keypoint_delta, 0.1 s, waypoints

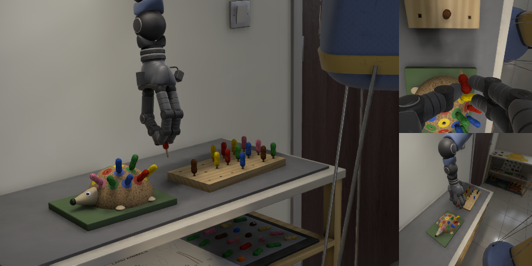R -104 395 1531, 7 97 -25, 62 -24 -74, 8, tips 0 -15 177, 15 13 178, -15 20 178. Base. Camera 1357, -1 25 97, 100 3 0

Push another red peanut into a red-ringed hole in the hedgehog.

R431487460511498502499503514t500512495i500486495m500501500 B500500501
